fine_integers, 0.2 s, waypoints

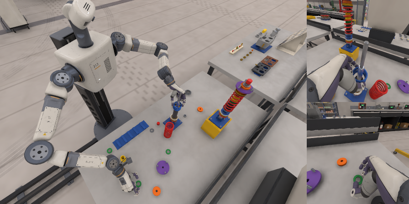R 609 -383 32, 44 37 -82, 64 -77 0, 27, tips 16 18 106, 16 76 108, 6 44 74, -10 40 66, -21 39 59. L 611 106 246, 27 -58 -77, -91 -42 0, 32, tips 15 -14 124, 15 -77 125, 6 -44 64, -10 -41 58, -22 -41 52. Base. Camera 721 -455 987, -28 54 -80, 87 49 3
60918,-38292,3207,-26404,-9616,-8373,2673,1607,1808,10647,1616,7564,10771,600,4399,7425,-983,4044,6614,-2107,3859,5923,61129,10577,24578,22369,-14210,8086,3210,1493,-1374,12417,1536,-7721,12539,648,-4447,6424,-995,-4140,5770,-2154,-4148,5243,0,0,0

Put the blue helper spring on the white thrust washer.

60906,-38283,3246,-26402,-9618,-8375,2675,1642,1747,10624,1621,7589,10779,601,4400,7435,-986,4044,6611,-2072,3863,5938,61145,10583,21803,22369,-14208,8086,1778,1561,-2116,12332,1599,-7002,12453,650,-4456,6426,-954,-3996,5869,-2068,-4073,5220,-2,-1,-2
